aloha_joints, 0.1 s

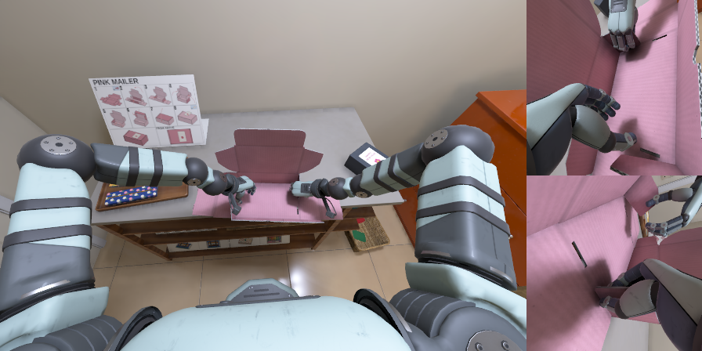R joints 102 31 14 102 -26 7 -119, 485 -166 815, 42 -2 -91, 17 98 5, 0, tips 12 30 104, 17 39 103, 3 42 103, -10 43 101. L joints 100 25 52 109 25 18 -62, 455 34 869, -4 3 -100, -68 74 5, 40, tips 13 -12 104, 17 -66 105, 3 -64 106, -10 -66 102. Torso joints 774. Base. Head -4 56. Camera 118 -5 1495, 56 -4 -83, -7 -100 0
[1.754, 0.442, 0.905, 1.899, 0.443, 0.313, -1.090, 0.50, 0.013, -0.012, 0.104, 0.017, -0.066, 0.105, 0.003, -0.064, 0.106, -0.010, -0.066, 0.102, 1.786, 0.546, 0.239, 1.780, -0.456, 0.126, -2.084, 0.00, 0.012, 0.030, 0.104, 0.017, 0.039, 0.103, 0.003, 0.042, 0.103, -0.010, 0.043, 0.101, 0.774, 0.000, 0.000, 0.000, -0.070, 0.976]

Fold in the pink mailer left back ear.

[1.806, 0.588, 0.903, 1.864, 0.397, 0.071, -1.317, 0.61, 0.013, -0.007, 0.104, 0.017, -0.072, 0.105, 0.003, -0.072, 0.105, -0.010, -0.073, 0.102, 1.744, 0.537, 0.246, 1.730, -0.453, 0.113, -2.075, 0.00, 0.016, 0.057, 0.091, 0.016, 0.027, 0.097, 0.004, 0.038, 0.101, -0.010, 0.040, 0.100, 0.773, 0.000, 0.000, 0.000, -0.069, 0.976]
